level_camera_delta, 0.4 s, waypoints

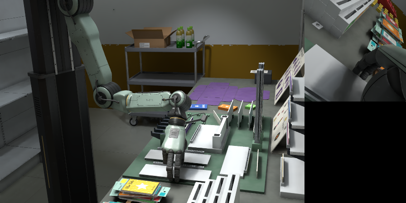R 62 676 1288, -3 100 1, -30 0 -95, 89, tips 20 1 149, 30 110 150, 8 110 150, -14 51 67. Base. Camera 705, -1 30 95, 100 5 0

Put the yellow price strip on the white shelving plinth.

R500500500500500500507t500496500i500505500m500505500r500500501 B500500500
